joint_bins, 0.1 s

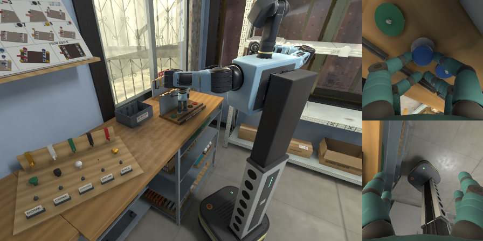R joints 124 84 -113 132 -80 96 1, 347 -302 271, 0 0 -100, -68 -73 0, 112, tips 19 -66 131, 19 66 131, -19 66 131, -19 -66 131. L joints 80 25 -103 72 -94 71 22, 537 131 60, 0 1 -100, 89 -45 0, 27, tips 19 22 131, 19 -22 131, -19 -8 127, -19 9 128. Torso joints 826. Base. Camera -462 758 676, 73 -45 -52, -52 -85 0

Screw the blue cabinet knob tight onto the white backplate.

128 128 128 128 128 128 128 255 128 128 128 128 128 128 128 128 128 128 128 128 131 131 124 133 130 126 85 28 128 128 128 128 128 128 128 128 128 128 128 128 128 128 128 128
